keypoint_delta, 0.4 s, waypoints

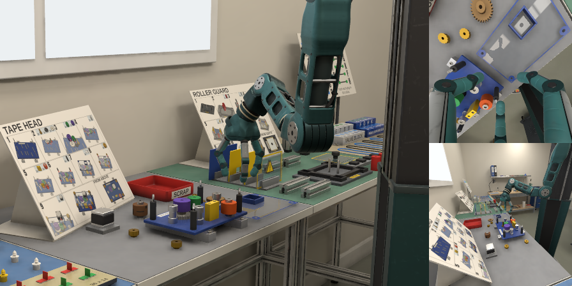R 81 433 1856, 0 100 0, 92 0 -39, 69, tips 0 -43 152, 37 22 152, -37 21 152. Base. Camera 1401, 0 19 98, 100 -3 0

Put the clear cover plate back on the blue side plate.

R537531614488500477510501525t500500500i500500500m500500500
